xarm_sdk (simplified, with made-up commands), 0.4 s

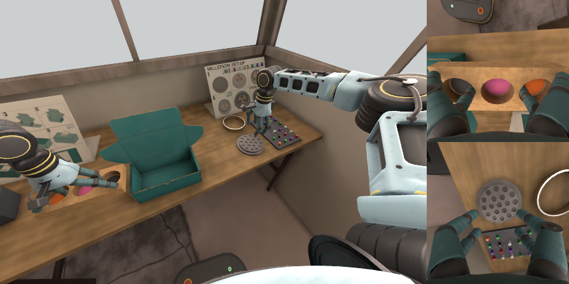R 560 -337 929, 0 0 -100, 100 0 0, 61, tips 19 -39 131, 19 39 131, -19 39 131, -19 -39 131. L 406 306 943, 0 1 -100, -12 99 1, 112, tips 18 92 115, 19 -92 115, -19 -46 134, -19 45 134. Base. Camera 131 -20 1351, 66 -18 -73, -26 -97 0
right.set_servo_cartesian([560.1, -337.1, 929.2, -179.9, 0.1, 90.1])
right.set_gripper_position(466)
right.move_thumb(18.7, -38.9, 131.0)
right.move_index(18.6, 38.6, 131.0)
right.move_middle(-18.6, 38.8, 130.9)
right.move_ring(-18.6, -38.7, 131.2)
left.set_servo_cartesian([406.0, 305.9, 943.2, 179.4, -0.1, -172.8])
left.set_gripper_position(850)
left.move_thumb(18.2, 92.2, 115.2)
left.move_index(18.6, -92.0, 114.9)
left.move_middle(-18.6, -45.9, 134.2)
left.move_ring(-18.6, 45.1, 134.2)
base.move(0.0, 0.0, 0.0)

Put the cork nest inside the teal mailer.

right.set_servo_cartesian([560.0, -337.2, 929.2, -179.9, 0.0, 90.1])
right.set_gripper_position(470)
right.move_thumb(18.9, -38.6, 131.0)
right.move_index(18.6, 38.7, 131.1)
right.move_middle(-18.6, 39.4, 130.9)
right.move_ring(-18.6, -39.1, 131.2)
left.set_servo_cartesian([430.3, 198.1, 938.5, 180.0, 0.1, -172.9])
left.move_thumb(18.2, 92.5, 115.5)
left.move_index(18.6, -91.3, 115.5)
left.move_middle(-18.6, -36.9, 134.4)
left.move_ring(-18.6, 35.3, 134.5)
base.move(0.1, 0.0, 0.0)
